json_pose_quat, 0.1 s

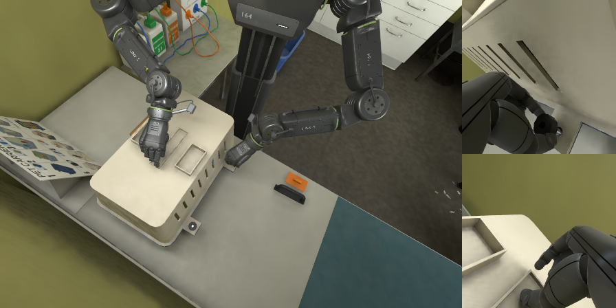R 592 -172 298, 30 3 -95, 95 10 31, 16, tips 13 20 105, 12 61 105, 6 37 62, -8 34 55, -18 33 50. L 466 30 169, 1 -2 -100, -72 69 -3, 11, tips 13 -23 104, 13 -55 105, 5 -38 53, -9 -36 47, -18 -35 43. Base. Camera 823 26 903, -46 -1 -89, -27 96 12
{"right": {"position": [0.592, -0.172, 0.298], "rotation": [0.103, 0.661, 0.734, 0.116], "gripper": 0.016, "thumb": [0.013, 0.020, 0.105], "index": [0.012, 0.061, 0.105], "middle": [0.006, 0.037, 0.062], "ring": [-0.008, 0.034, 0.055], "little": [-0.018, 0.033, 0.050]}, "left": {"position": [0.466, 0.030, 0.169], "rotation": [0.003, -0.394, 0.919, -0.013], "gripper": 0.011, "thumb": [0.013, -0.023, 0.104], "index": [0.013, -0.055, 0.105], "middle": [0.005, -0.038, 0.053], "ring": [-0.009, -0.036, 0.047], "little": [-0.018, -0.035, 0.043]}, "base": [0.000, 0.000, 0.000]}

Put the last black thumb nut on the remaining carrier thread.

{"right": {"position": [0.593, -0.173, 0.288], "gripper": 0.033, "thumb": [0.016, 0.003, 0.106]}, "left": {"position": [0.467, 0.030, 0.156], "gripper": 0.000, "thumb": [0.015, -0.037, 0.100], "index": [0.015, -0.041, 0.101]}}
